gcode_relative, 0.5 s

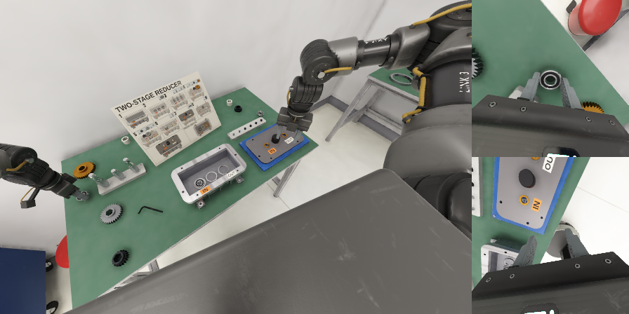R 431 -380 190, 0 0 -100, -68 -73 0, 57. L 597 487 24, 0 0 -100, 74 67 0, 41. Base. Camera 117 -27 665, 52 -22 -82, -38 -92 0

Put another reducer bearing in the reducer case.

T2 G91 G1 X-19.8 Y-30.2 Z45.1 A0.0 B0.0 C0.0 S31.1
